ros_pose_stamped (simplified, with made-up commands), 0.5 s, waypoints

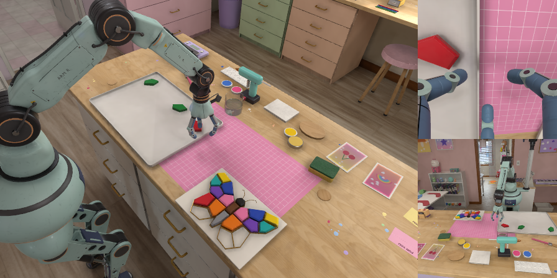R 522 -144 58, -4 -9 -100, -46 -88 10, 60, tips 0 -38 147, 33 19 146, -33 19 146. Base. Camera -36 -805 891, 47 52 -71, 76 -65 2
pose: {position: {x: 0.5222, y: -0.1442, z: 0.0584}, orientation: {x: 0.970, y: -0.240, z: -0.008, w: 0.049}}
gripper: {position: 0.0604}
thumb: {thumb_x: 0.0000, thumb_y: -0.0384, thumb_z: 0.1465}
index: {index_x: 0.0329, index_y: 0.0191, index_z: 0.1463}
middle: {middle_x: -0.0328, middle_y: 0.0193, middle_z: 0.1465}
base: {forward: 0.0000, left: 0.0000, turn_left: 0.000}

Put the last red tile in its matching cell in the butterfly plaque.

pose: {position: {x: 0.5617, y: -0.0711, z: 0.0436}, orientation: {x: 0.927, y: -0.376, z: 0.001, w: 0.001}}
gripper: {position: 0.0607}
thumb: {thumb_x: 0.0000, thumb_y: -0.0389, thumb_z: 0.1464}
index: {index_x: 0.0334, index_y: 0.0198, index_z: 0.1463}
middle: {middle_x: -0.0334, middle_y: 0.0195, middle_z: 0.1464}
base: {forward: 0.0000, left: -0.0002, turn_left: 0.000}
